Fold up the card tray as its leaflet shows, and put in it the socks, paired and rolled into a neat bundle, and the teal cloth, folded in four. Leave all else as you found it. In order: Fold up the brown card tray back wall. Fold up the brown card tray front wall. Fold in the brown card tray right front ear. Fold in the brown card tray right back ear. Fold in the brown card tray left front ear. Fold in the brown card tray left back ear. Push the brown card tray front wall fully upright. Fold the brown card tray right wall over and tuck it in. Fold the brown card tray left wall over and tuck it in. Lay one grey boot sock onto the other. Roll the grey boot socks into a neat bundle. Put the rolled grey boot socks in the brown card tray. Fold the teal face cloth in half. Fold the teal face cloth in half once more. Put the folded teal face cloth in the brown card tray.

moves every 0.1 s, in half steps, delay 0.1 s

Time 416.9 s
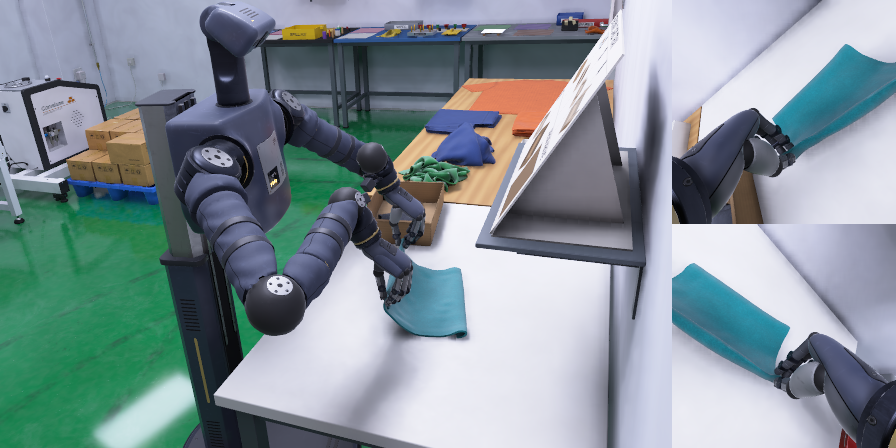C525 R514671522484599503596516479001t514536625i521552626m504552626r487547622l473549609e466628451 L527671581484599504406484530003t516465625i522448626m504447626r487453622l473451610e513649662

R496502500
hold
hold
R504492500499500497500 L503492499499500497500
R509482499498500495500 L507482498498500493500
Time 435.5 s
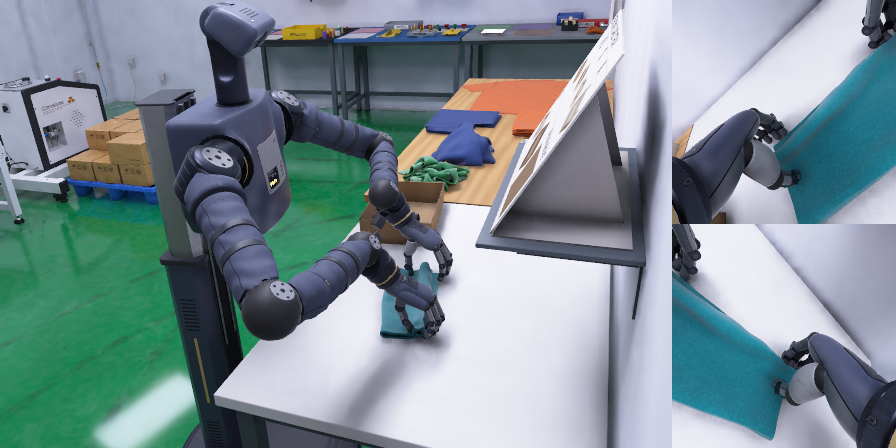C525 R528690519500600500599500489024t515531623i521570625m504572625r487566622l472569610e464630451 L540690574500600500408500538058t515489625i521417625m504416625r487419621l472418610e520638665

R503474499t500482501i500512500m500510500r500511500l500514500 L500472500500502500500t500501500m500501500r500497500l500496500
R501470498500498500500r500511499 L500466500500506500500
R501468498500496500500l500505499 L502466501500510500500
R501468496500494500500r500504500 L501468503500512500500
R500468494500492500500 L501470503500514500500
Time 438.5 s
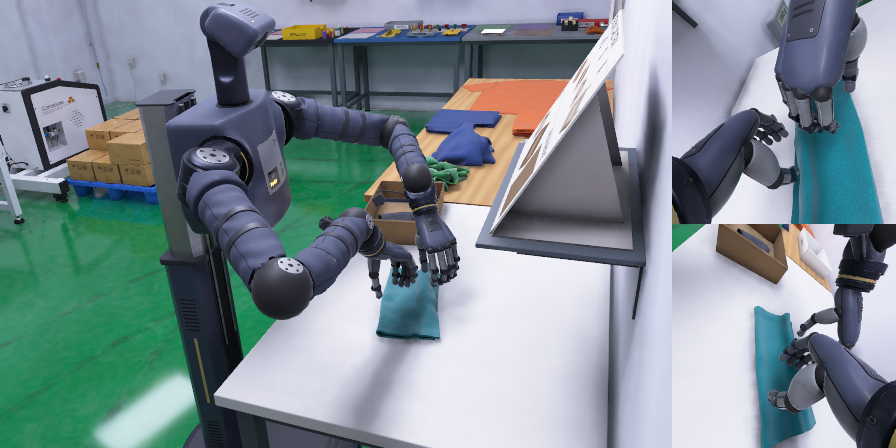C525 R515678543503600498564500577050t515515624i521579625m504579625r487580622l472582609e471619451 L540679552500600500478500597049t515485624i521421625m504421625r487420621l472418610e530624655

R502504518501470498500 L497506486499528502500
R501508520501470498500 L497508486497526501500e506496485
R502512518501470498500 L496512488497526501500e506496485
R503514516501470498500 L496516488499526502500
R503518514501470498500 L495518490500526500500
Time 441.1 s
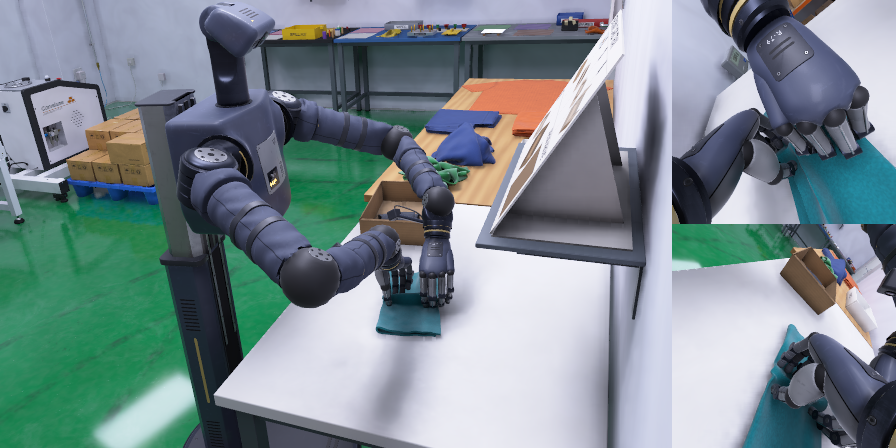C525 R516690551506600501520498598025t515525625i521565626m504563625r487560622l472563609e480620457 L538690546498600499520502598024t515476624i521437626m504436625r487436621l472432610e531629646

Rt500506500i500494500m500495500r500494500l500496500 Lt500494500i500507499m500504500r500504500l500506500
Rt500506500i500494500m500494500r500494500l500496500 Lt500494500i500507500m500504501r500505500l500506500
Rt501507500i500493500m500494500r500494499l500496500 Lt500493500i500506500m500504501r500505500l500506500
Rt501507499i500493499m500494499r500494499l500495500 L501506503t501492499i500508499m500505500r500505500l500506500
Rt501504499i500492499m500493499l500495500 Lt501491499i500509498m500506499r500505500l500506500
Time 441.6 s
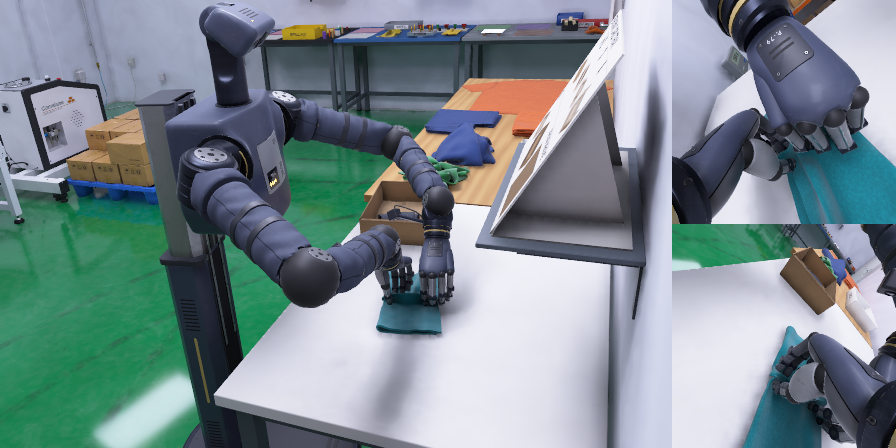C525 R516690552506600501520498598012t514531625i521558626m504556626r487551622l472556609e480620457 L538690546498600499520502598014t514472625i521444627m504442626r487443621l472442610e531629646

Ri500492498m500493499l500495500 Lt501496499i500506498m500506499r500505500l500506499
Ri500497499m500493499l500496500 Li500503499m500506500r500505500l500505499
Rt501508499i499495499m500498499 Lm500506500r500505500
Rt501513497i499493498m500498498 Lm500506500r500504500
Rt502517496i499491497m501497498 Lt501491498i499504498m500502498
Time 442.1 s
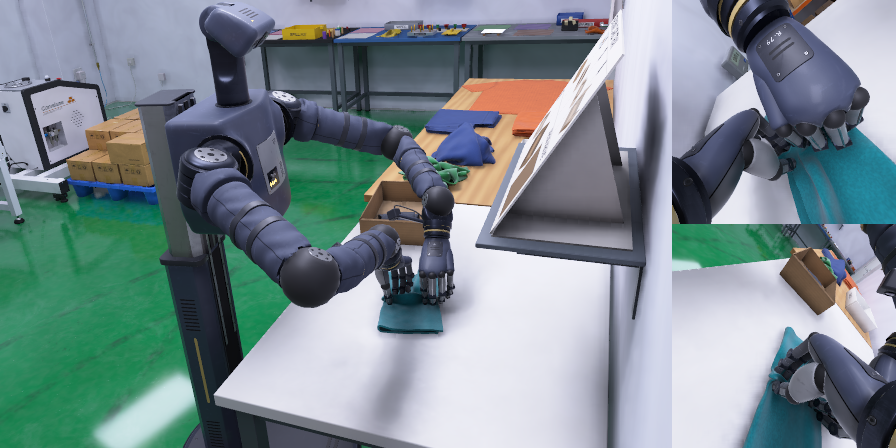C525 R516690552506600501520498598008t514529625i521554626m504551626r487547621l472549609e480620457 L538690546498600499520502598009t514472625i521449626m504448626r487451622l472451609e531629646

Rt502518495i499490496m501495497 Lt501485497i499507498m500503498
Rm501495498 Lt502481495i499509497m500504497
Lm500504498
Ri499491497
hold
hold
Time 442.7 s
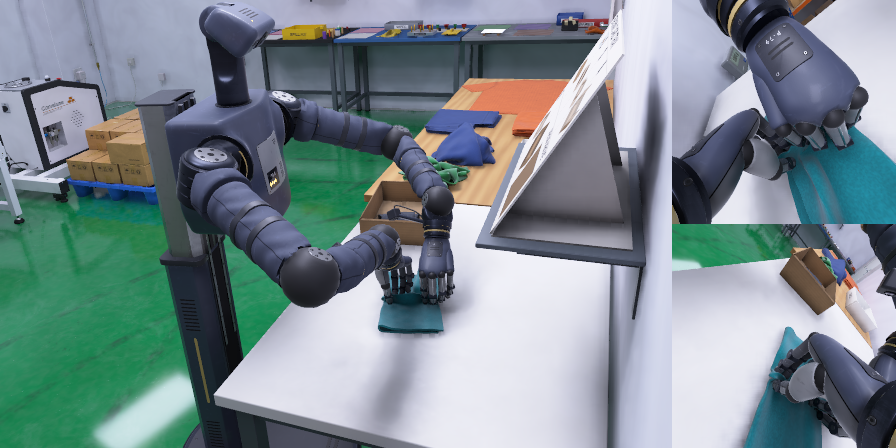C525 R516689552506600501520498598006t514531625i521553626m504552626r487548622l472549609e480620457 L538690546498600499520502598007t514471625i521450626m504448626r487453622l472451609e531629646

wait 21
R499498497 L501498503
R499490497 L501490503
R501476498e503480497 L504478501
R500466500i499491497 L502466501
R499460502 L500460500
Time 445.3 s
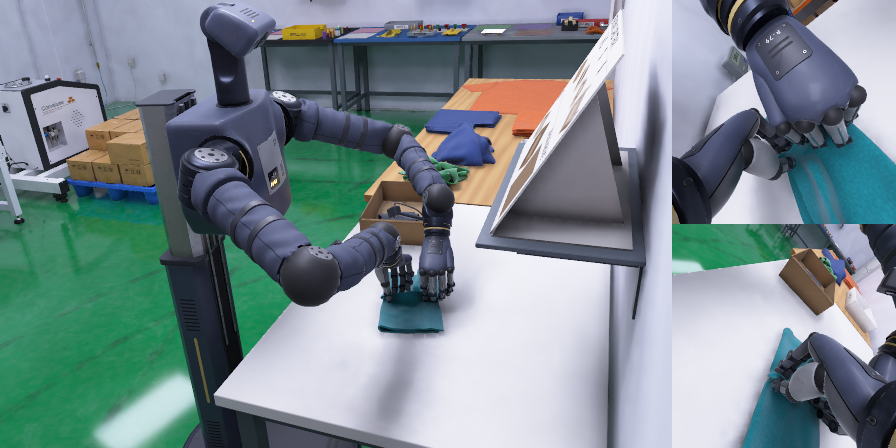C525 R516687551506600501520498598006t514532625i521552626m504552626r487548622l472549609e480618457 L538688546498600499520501598006t514470625i521450625m504448626r487453622l472451609e531628646

R497460501 L497460501
R500462500i500491497 L500460500
R501464498 L501460498
R500462500 L500462500
R500460500 L499462502e508472503
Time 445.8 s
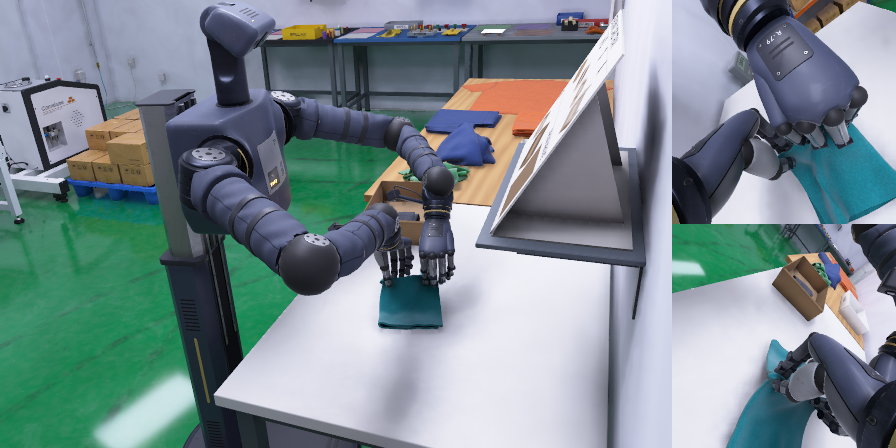C525 R516676551506600501520498598005t515532625i522552626m504552626r487548622l472549609e480612455 L538676546498600499520501598006t514470625i521450625m504448626r487453622l472451609e533622647

R498462499 L500462500e506476500
R500462500 L500462500e504482500
R500462500 L500462500e504482501
R500464500 L502462501
R499462502 L500462500
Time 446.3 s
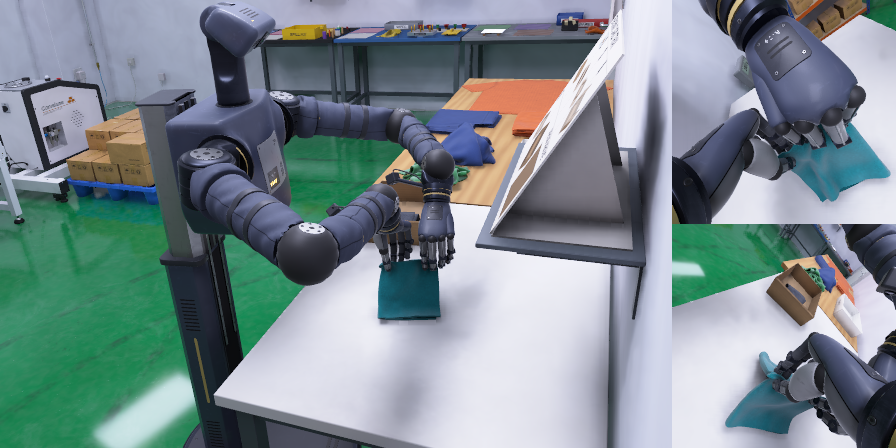C525 R516665551506600500520498598005t515532625i522551626m504552626r487548622l472549609e480607454 L538665546498600499520501598006t514470625i521450625m504448626r487453622l472451609e534616648

R497462501 L500462500
R500462500 L500462500
R500462500 L500462500
R500462500 L500462500
R500464500e501474498 L500464500
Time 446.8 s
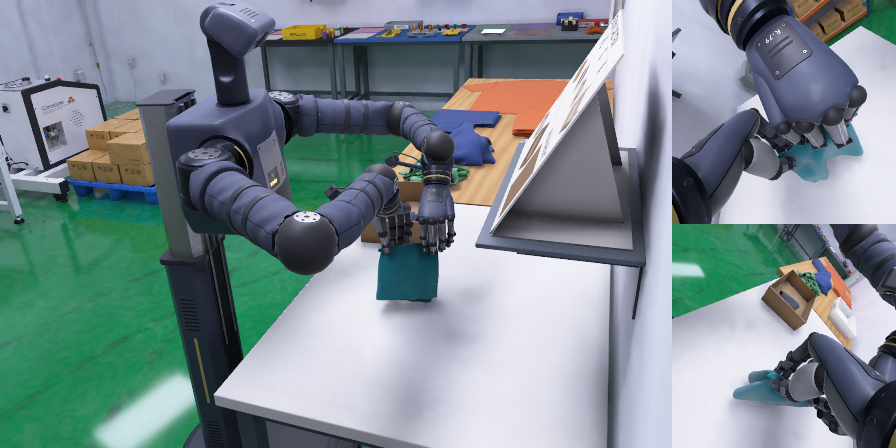C525 R516655551506600501520498598005t515532625i522551626m504552626r487548622l472549609e480602454 L538655546498600499520501598006t514470625i521450625m504448626r487453622l472451609e535611648

R498470499 L500470500
R498478499 L500476500
R500488500
hold
L500500500
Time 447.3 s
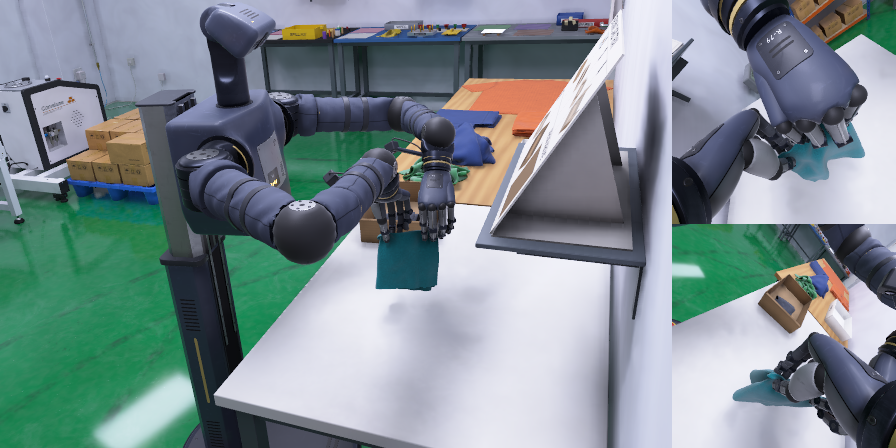C525 R516649551506600500520498598005t515532625i522551626m504552626r487548622l472549609e480599454 L538649546498600499520501598006t514470625i521450625m504448626r487453622l472451609e536609648

hold
hold
hold
hold
hold
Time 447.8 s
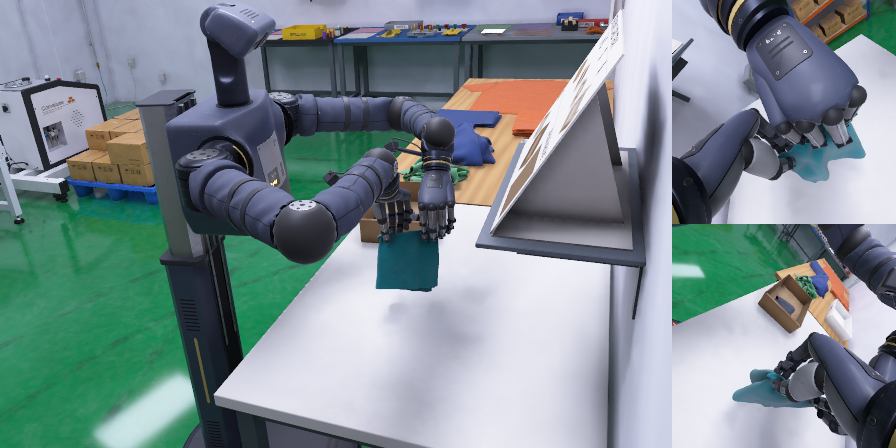C525 R516649551506600500520498598005t515532625i522551626m504552626r487548622l472549609e480599454 L538649546498600499520501598006t514470625i521450625m504448626r487453622l472451609e536609648

hold
hold
hold
hold
hold
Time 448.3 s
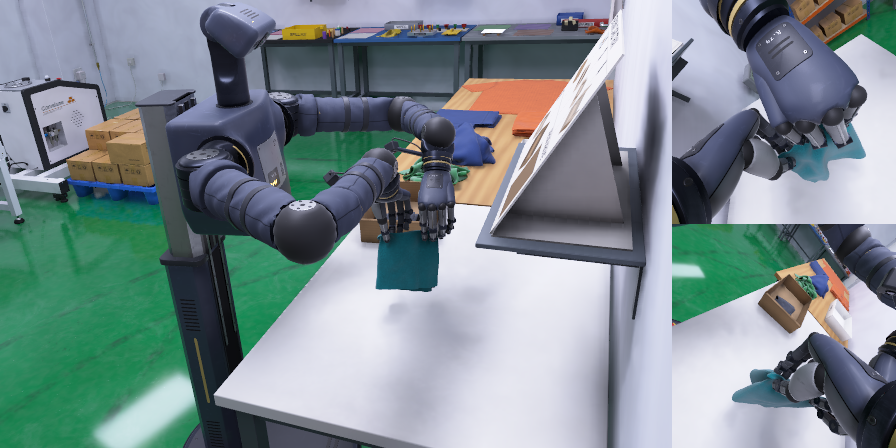C525 R516649551506600500520498598005t515532625i522551626m504552626r487548622l472549609e480599454 L538649546498600499520501598006t514470625i521450625m504448626r487453622l472451609e536609648

hold
hold
hold
hold
hold
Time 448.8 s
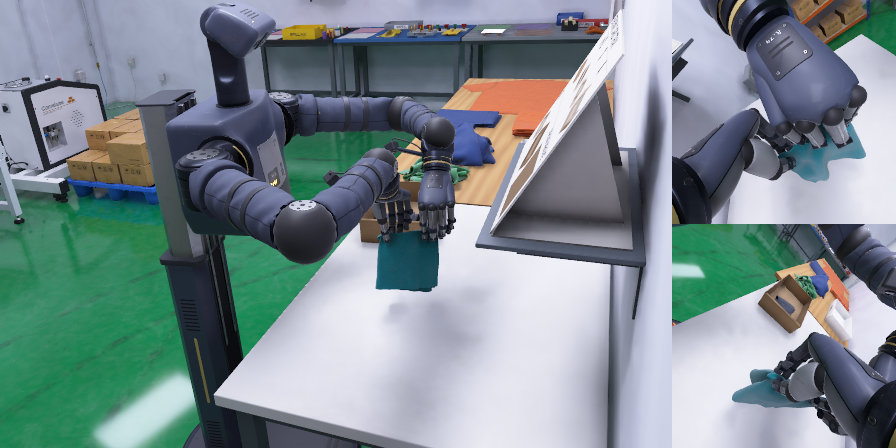C525 R516649551506600500520498598005t515532625i522551626m504552626r487548622l472549609e480599454 L538649546498600499520501598006t514470625i521450625m504448626r487453622l472451609e536609648

hold
hold
R504498512501504498500 L503498510501502498500e499490508
R510494525501506496500 L509494522501506496500
R515490542502508494500 L515490535502510494500
R521488554502510494500 L518488543503512492500
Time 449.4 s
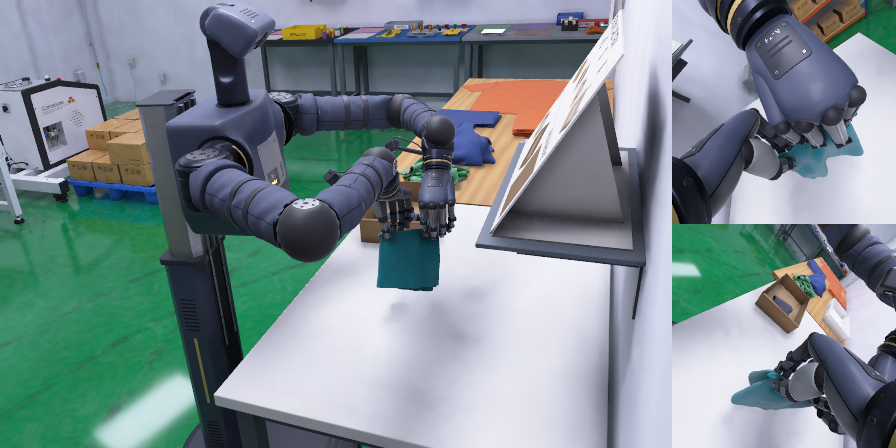C525 R518649554507600501522498598005t515532625i522551626m504552626r487548622l472549609e482598456 L539649548500600500522500598006t514470625i521450625m504448626r487453622l472451609e535608649

R526488563503514492500 L522486551505512493500
R529486566503516491500m500494497 L525486554505514491500
R532484565504516489500 L527486555503516491500
R532486563504516489500 L528486553503516491500
R533486561503516491500 L530486552505516491500
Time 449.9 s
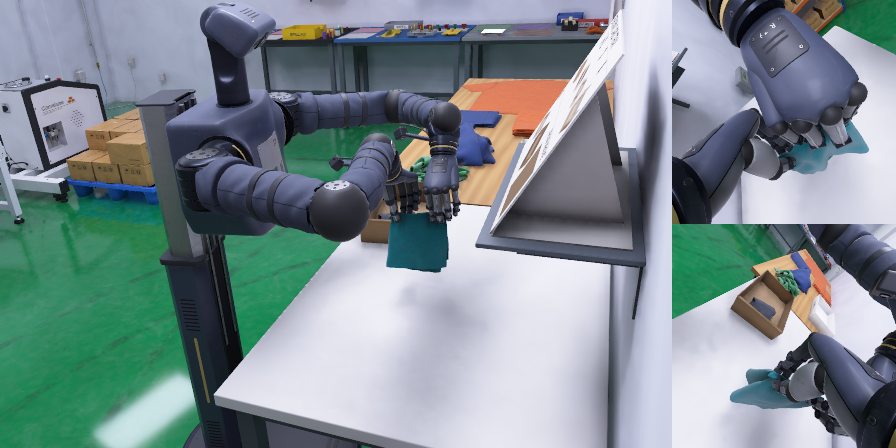C525 R526645571515599502535493593005t514532625i522551626m504552626r487548622l472549609e497596471 L546645563508600502535495594006t515471625i521450625m504448626r487453622l472451609e533606659

R536486560503514491500 L531486548505516491500e492486521
R539488555504514489500 L535488545506514489500e494484517
R541490551504516489500 L534488540506514489500e495486513
R542490547505516491500 L536490537505516491500e497490508
R545488544505516491500 L539490533505516491500
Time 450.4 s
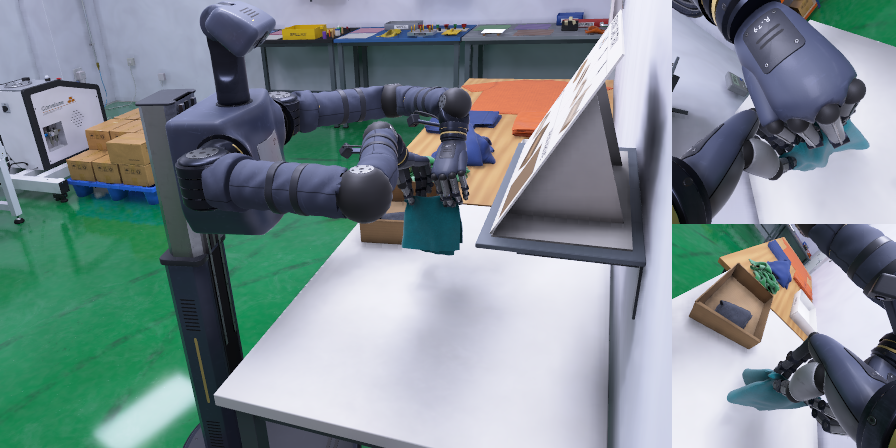C525 R537642587524597502547486587005t513532625i522551626m504552626r487548622l472549609e505597485 L556642575518598505547487587006t516471625i521450625m504449626r487453622l472451609e531603664

R549490541504514489500 L542490530503514491500
R550492538504514489500 L543492527503514491500
R552492532503516491500e515502542 L545492523506516489500
R555492529503516491500e513498541 L549492518506516489500
R559492526504516489500e512502543 L550494514503516491500
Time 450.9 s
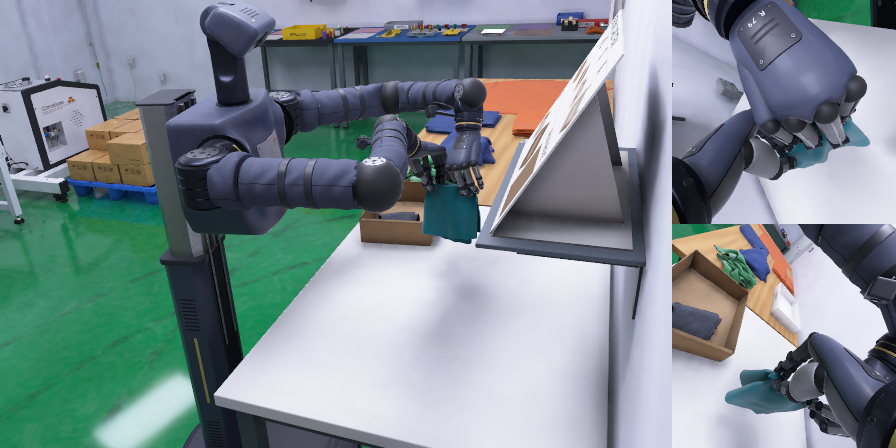C525 R551639597532595502557479579005t513532625i522551626m504552626r487548622l472549609e510597497 L568639583527596505558479579006t516471625i521450625m504449626r487453622l472451609e532601662

R560494522504516489500e510508538 L551494512503514491500
R561494518504514489500e509508539 L553494511506514489500
R564496517504514489500e508508537 L554496509506516489500
R565494513504516489500 L557494506504516489500
R566496511503516491500 L558496504504514489500
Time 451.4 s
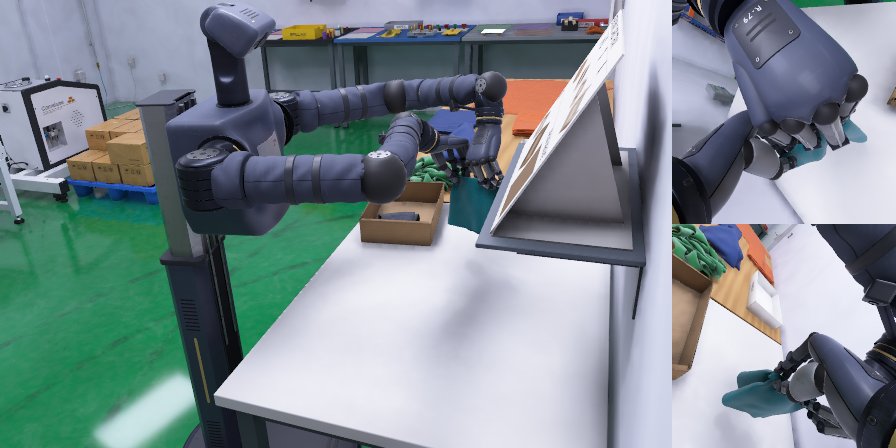C525 R568637602541591500566471570004t512532625i522551626m504552626r487548622l472549609e512599508 L583638586536593504566471569006t517471625i521450625m504449626r487453622l472451609e534599655

R560498509503514491500 L552498502505514491500
R555498507503512491500 L547496500505512491500
R545498506503510492500 L536496500503510492500
R530498505502508494500 L525498501502506494500
R514498503 L515500501501504496500
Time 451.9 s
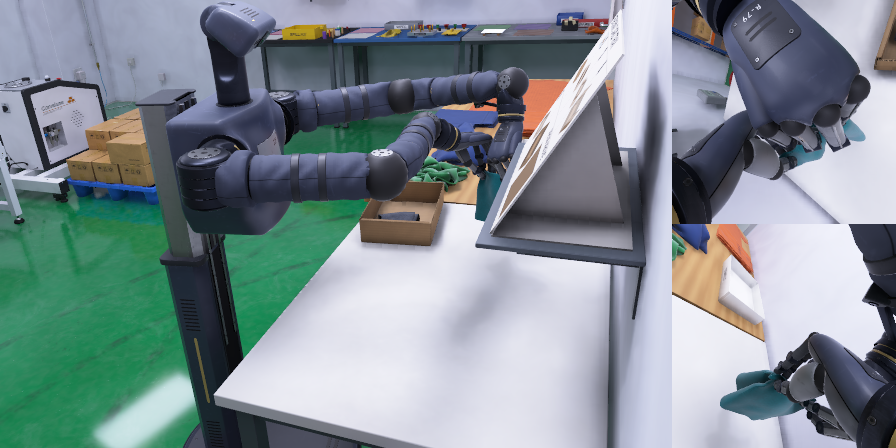C525 R582637604546589497571465562004t512532625i522551626m504552626r487548622l472549609e513601515 L595637586543590503571465561006t517471625i521450625m504449625r487453622l472451609e536597647

hold
hold
hold
hold
R500500500 B500500502
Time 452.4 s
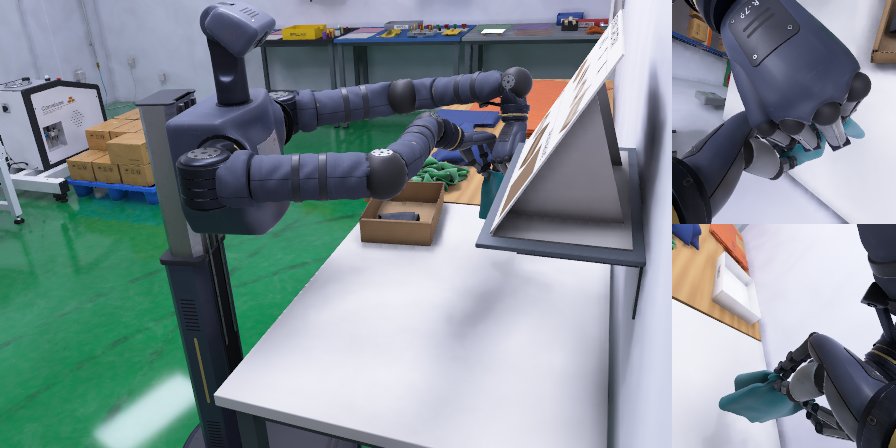C525 R584637604548588497571464560004t512532625i522551626m504552626r487548622l472549609e513602516 L597637586544590503571463560006t517471625i521450625m504449625r487453622l472451609e537597645

B500500510
B500500522
R499498504 L499498504 B500500535
B500500547
R498500506 L498500506 B500500557
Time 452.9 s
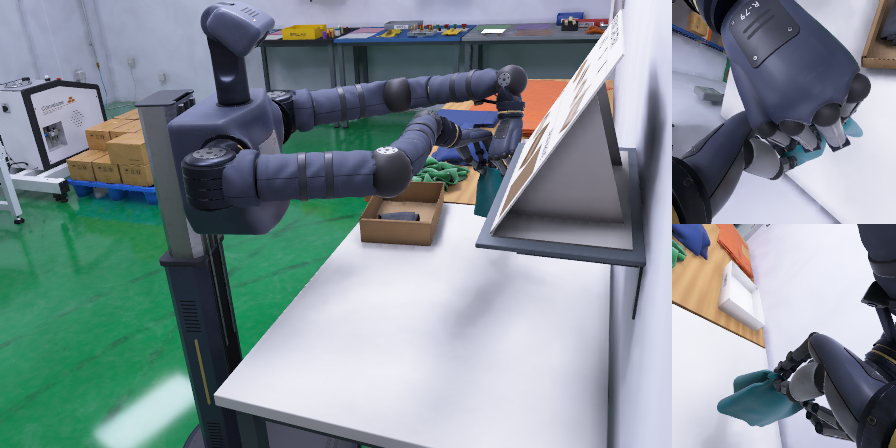C525 R583637613548588500568464564004t512532625i522551626m504552626r487548622l472549609e517602521 L596637596544590505568463564006t517471625i521450625m504449625r487453622l472451609e533597652

R499500504 L499500504 B500500564
B500500570
B500500575
R497498501500498500500 L497498501 B500500578
B500500578
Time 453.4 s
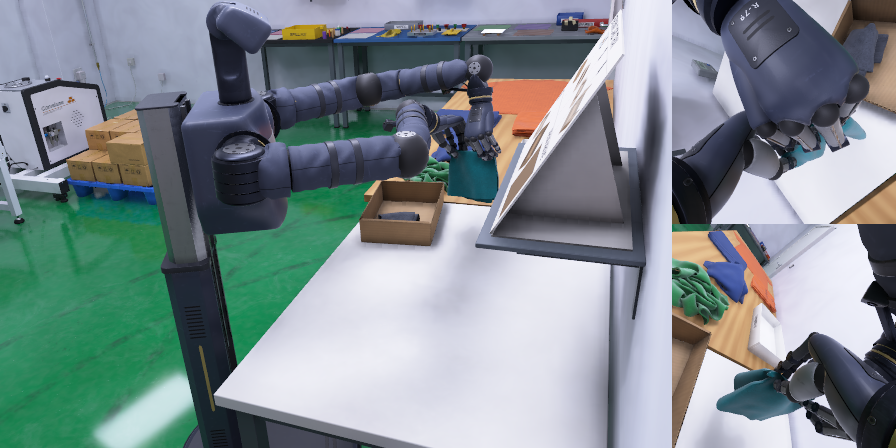C525 R570637651546588511550464579004t513532625i522551626m504552626r487548622l472549609e528602546 L587637637541590516550463578006t515471625i521451625m504449625r487453622l472451609e512597676

L498498499500498500500 B500500576
B500500572
B500500566
L501500498 B500500558
L501500498 B500500549
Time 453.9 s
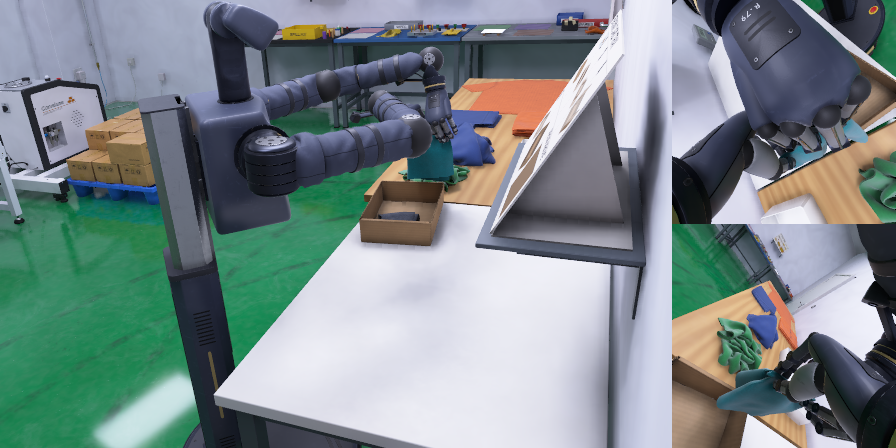C525 R544637688541588523526464590004t514532625i522551626m504552626r487548622l472549609e533602575 L565637679535590526526464589005t514471625i521451625m504449625r487453622l472451609e482597696

R501500496 B500500538
L501500496 B500500527
B500500514
R504498495500502500500 L504500495
hold
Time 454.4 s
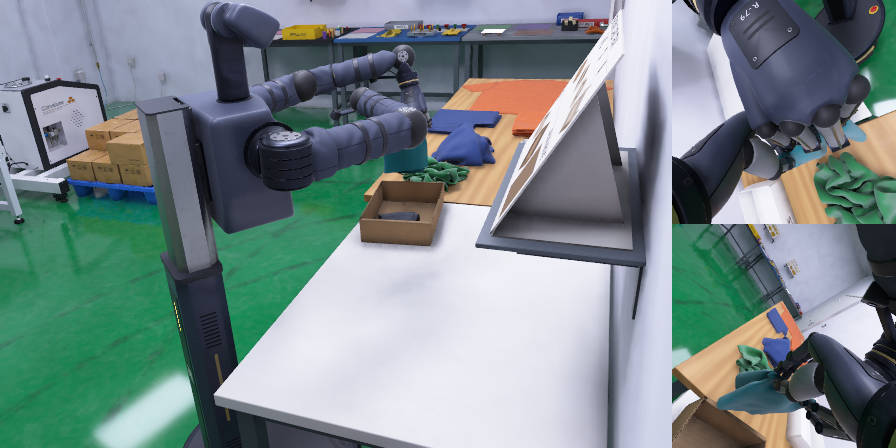C525 R529637702538588528514464592004t515533625i522551626m504552626r487548622l472549609e533602588 L551637696531590531514464592005t513470625i521451625m504449625r487453622l472451609e467597702

hold
L500498500500502500500
hold
hold
R500500500
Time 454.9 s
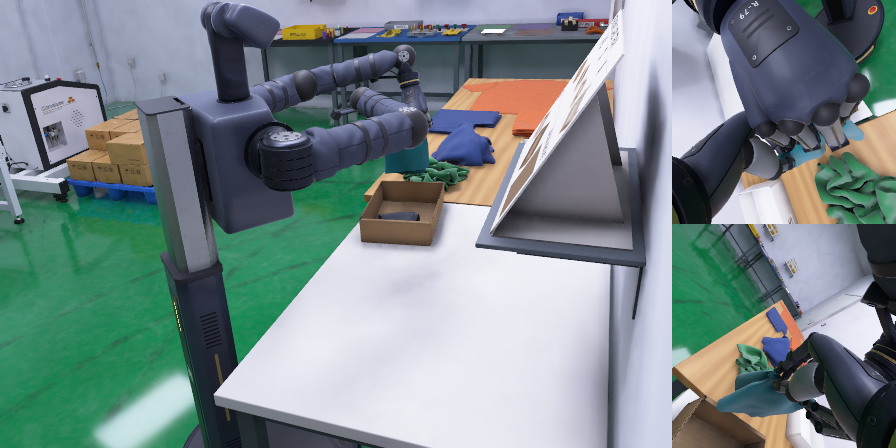C525 R530637701538588528515464592004t515533625i522551626m504552626r487548622l472549609e533602588 L551637696532590530515464592005t513470625i521451625m504449625r487453622l472451609e467597701

hold
hold
hold
hold
hold
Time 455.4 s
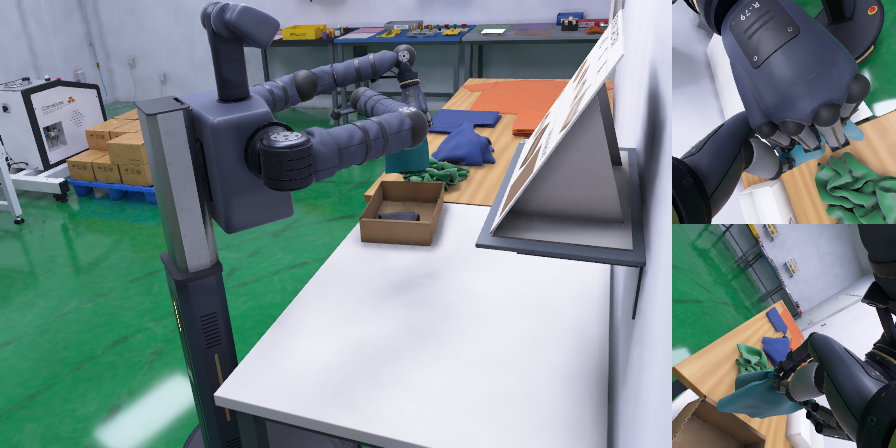C525 R530637701538588528515464592004t515533625i522551626m504552626r487548622l472549609e533602588 L551637696532590530515464592005t513470625i521451625m504449625r487453622l472451609e467597701

hold
hold
hold
hold
hold
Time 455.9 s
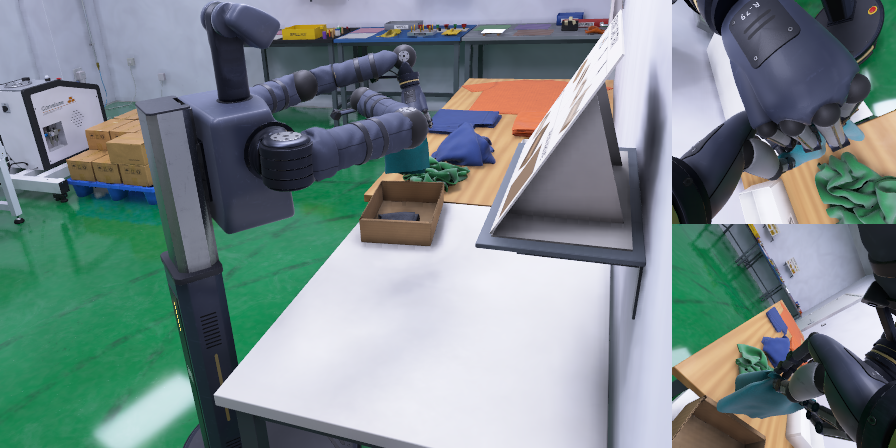C525 R530637701538588528515464592004t515533625i522551626m504552626r487548622l472549609e533602588 L551637696532590530515464592005t513470625i521451625m504449625r487453622l472451609e467597701

hold
hold
hold
hold
hold
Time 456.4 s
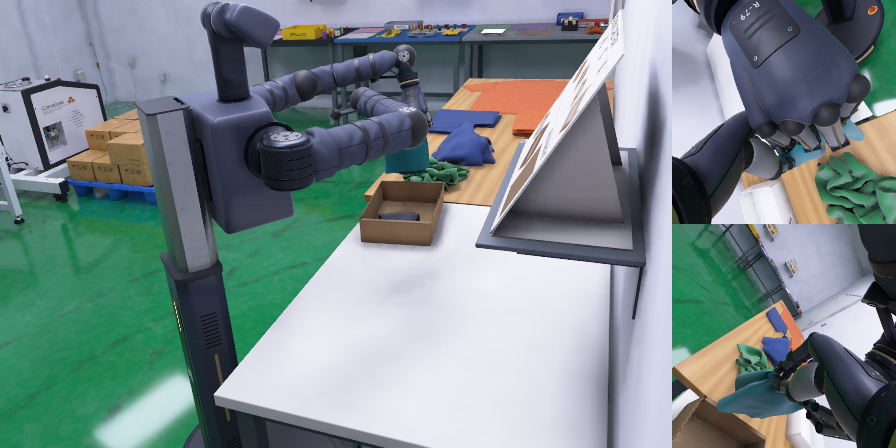C525 R530637701538588528515464592004t515533625i522551626m504552626r487548622l472549609e533602588 L551637696532590530515464592005t513470625i521451625m504449625r487453622l472451609e467597701

hold
hold
hold
R504502506 L504502506
R509506512 L509506512
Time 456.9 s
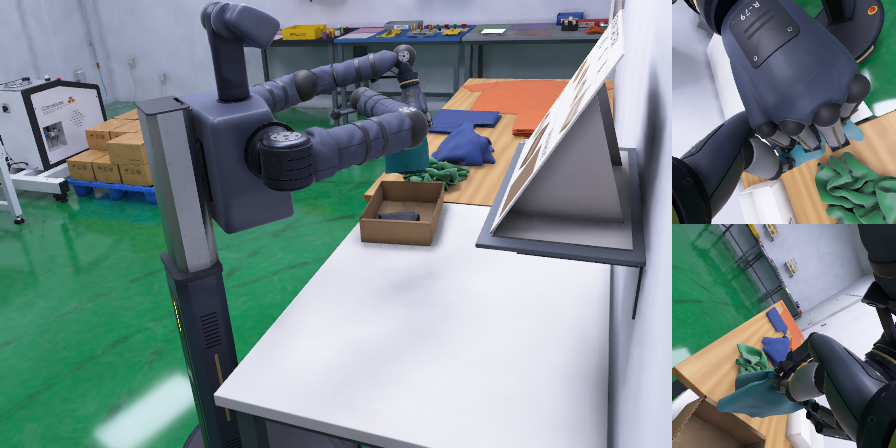C525 R530637701538588528515464592004t515533625i522551626m504552626r487548622l472549609e533602588 L551637696532590530515464592005t513470625i521451625m504449625r487453622l472451609e467597701

R512514519 L511514517
R513518522 L513518522500502500500
R512520519500502500500 L512520519
R507522515 L507522515
R505526510 L505526510
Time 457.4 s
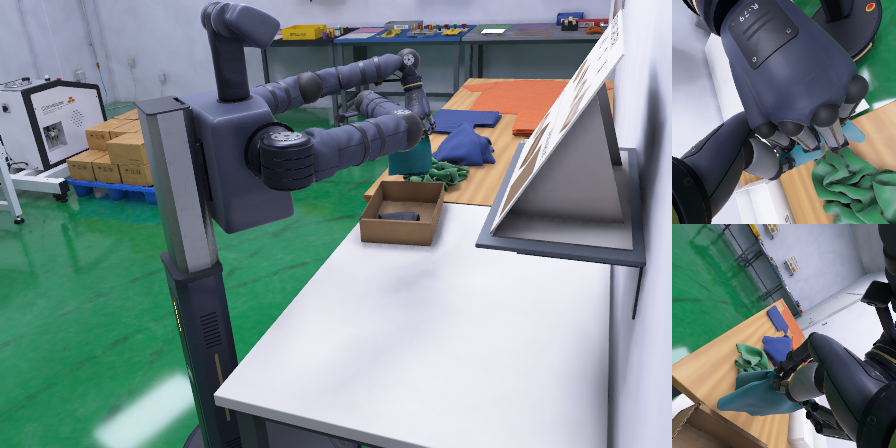C525 R533641706538588527516464592004t515533625i522551626m504552626r487547622l472549609e530604591 L554641700532590530516464592005t513470625i521451625m504449625r487453622l472451609e470598699

R504530508 L504530508
R502532507 L502532505
R501532503 L501532503
R499530497 L497530497
R497528490 L495526490
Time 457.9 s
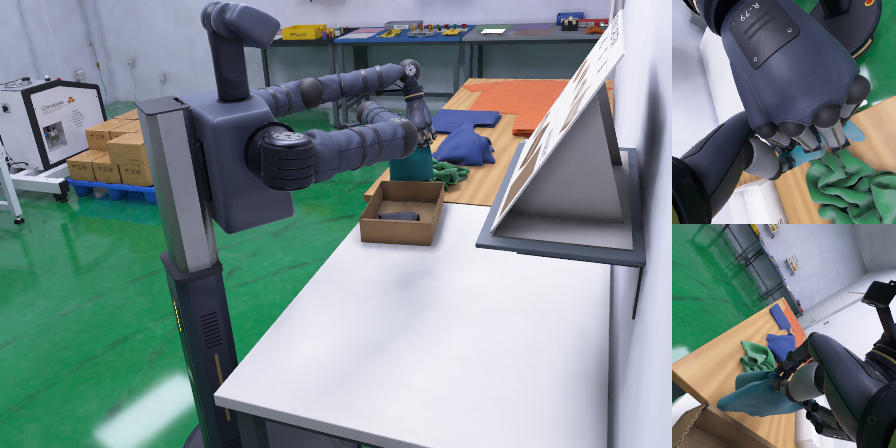C525 R534650708538588528516464592004t515533625i522551626m504552626r487547622l472549609e528610593 L555651702532590530516464592005t513470625i521451625m504449625r487453622l472451609e471603698

R494524481e511508487 L494522481
R493520474 L493520474
R491516471502500501500 L491518471
R492514469 L493512472e495504507
R492512469499500502500 L492510469501500503500e494500504
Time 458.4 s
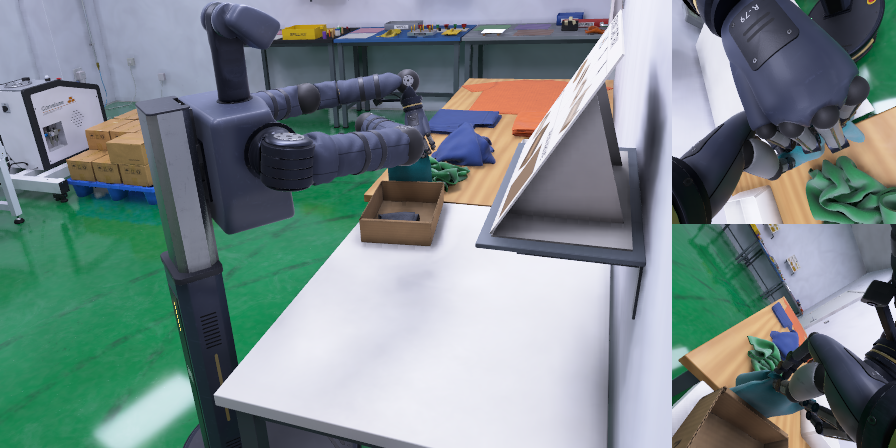C525 R532656702538588528516463592004t515533625i522551626m504552626r487547622l472549609e532613588 L553656696532590530516464592005t513470625i521451625m504449625r487453622l472451609e468607700

R492510469501500503500 L492508469e497502503
R492510469501500503500e514524473 L492510469501500503500e497504501
R492510469500500504500e510536472 L492510469500500504500
R492510469500500504500e510532472 L492512469
R494510470500500504500 L492512469500500504500
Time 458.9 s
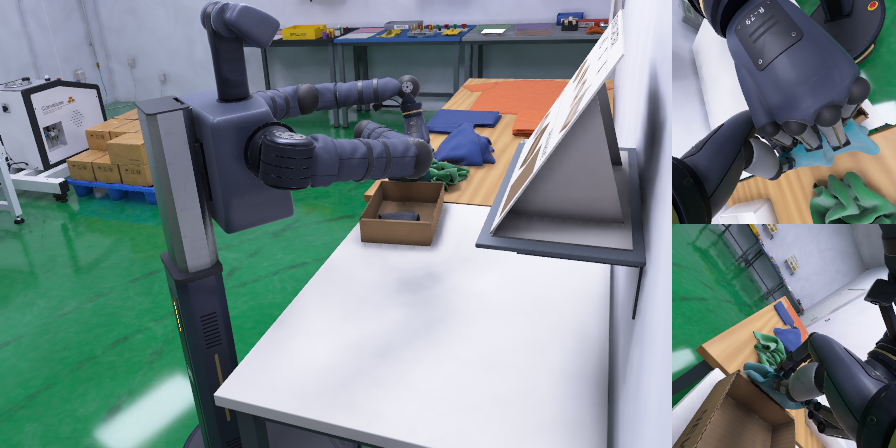C525 R530658693536589529517463591004t515533625i522551626m504552626r487547622l472549609e535619581 L551658687529591531517463591005t513470625i521451625m504449625r487453622l472451609e467607701

R491512471500500506500 L491514471500500506500
R493516474498500506500 L493514474498502506500
R493518474498500506500 L494516475497502508500
R494518476497500508500 L494516475497500508500
R494516481 L495516479498500506500
